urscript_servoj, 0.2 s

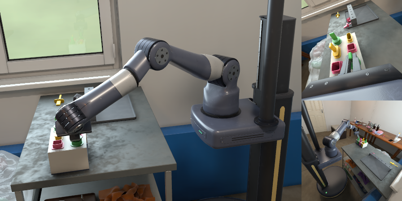R joints -27 74 34 -47 99 120, 645 113 141, 0 -81 -59, -100 -1 0, 9. Torso joints 519. Base. Camera 588 1259 683, -17 -92 -36, -98 20 -4
servoj([-0.4644, 1.2854, 0.5971, -0.8227, 1.7303, 2.0988])
rq_move(234)
set_torso([0.519])
set_base([0.000, 0.000, 0.0000])

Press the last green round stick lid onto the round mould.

servoj([-0.4651, 1.3001, 0.5942, -0.8199, 1.7221, 2.1084])
rq_move(255)
set_base([0.000, 0.000, -0.0001])
